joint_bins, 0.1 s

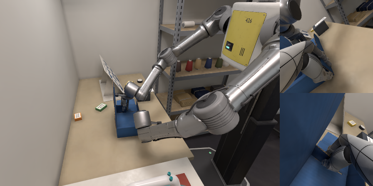R joints 50 18 -76 58 31 -84 146, 703 -169 35, 15 12 -98, 15 -98 -9, 0, tips 18 45 133, 24 60 137, 6 58 134, -11 48 130. L joints 52 31 -93 58 -38 32 83, 583 41 36, 0 -11 -99, -2 99 -11, 19, tips 15 -29 135, 25 -61 137, 6 -67 136, -11 -65 131. Torso joints 914. Base. Camera 643 725 700, -6 -86 -51, -100 7 0

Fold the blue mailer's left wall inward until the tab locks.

128 128 128 128 128 128 128 0 128 128 128 128 128 128 128 128 128 128 128 128 128 127 129 126 129 130 127 0 129 116 125 127 130 126 128 131 127 128 130 128 128 128 128 128
